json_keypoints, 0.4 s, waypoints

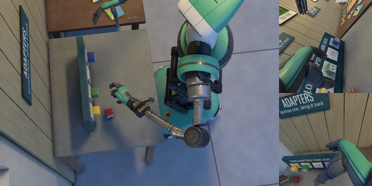R 490 -29 412, 3 74 -67, 100 -1 3, 96, tips 15 -12 123, 21 106 124, 4 106 125, -13 107 122, -28 104 102. L 418 256 167, 61 -10 -79, -46 77 -45, 74, tips 15 -2 124, 24 -91 125, 7 -91 125, -10 -40 66, -21 -39 59. Base. Camera 251 910 2073, 2 -33 -94, -99 -10 2
{"right": {"points": [486.3, -118.0, 492.5, 431.6, -28.3, 410.5, 547.6, -29.8, 413.6], "thumb": [14.9, -12.0, 123.1], "index": [21.1, 105.6, 124.2], "middle": [3.9, 106.3, 125.3], "ring": [-12.5, 106.7, 121.6], "little": [-28.1, 104.4, 102.2]}, "left": {"points": [345.2, 268.5, 261.8, 396.5, 292.4, 146.0, 439.4, 220.4, 188.2], "thumb": [14.6, -2.1, 124.3], "index": [23.6, -91.3, 125.4], "middle": [6.6, -90.6, 124.9], "ring": [-10.0, -40.4, 65.8], "little": [-21.2, -39.3, 59.3]}, "base": [0.0, 0.0, 0.000]}

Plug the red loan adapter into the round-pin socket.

{"right": {"points": [486.2, -118.0, 492.7, 431.5, -28.2, 410.6, 547.5, -29.8, 413.7]}, "left": {"points": [371.0, 353.0, 249.7, 375.9, 326.2, 123.8, 455.8, 302.1, 167.1], "thumb": [14.7, -2.2, 124.3], "index": [23.4, -90.9, 125.1], "middle": [6.6, -90.8, 124.9], "ring": [-10.0, -40.6, 65.8], "little": [-21.6, -39.2, 58.6]}, "base": [0.2, 0.0, 0.000]}
